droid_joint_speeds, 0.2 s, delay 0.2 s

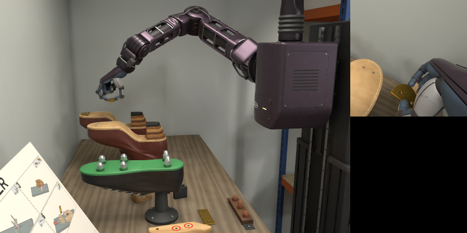R joints -42 133 33 106 79 -48 70, 544 -261 265, -1 0 -100, 98 -22 -1, 16, tips 14 18 91, 14 57 92, 5 36 55, -8 34 49, -18 33 45. Torso joints 653. Base. Camera 463 854 456, -12 -97 -22, -99 12 -1

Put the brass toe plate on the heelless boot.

[-0.27, 0.29, 0.21, -0.39, 0.34, 0.16, -0.54, 0.98, 0.000, 0.000, 0.000, 0.000, 0.000, 0.000, 0.000, 0.000, 0.000, 0.000, 0.000, 0.000, 0.000, 0.000, 0.000, 0.000, 0.000, 0.000, 0.00]
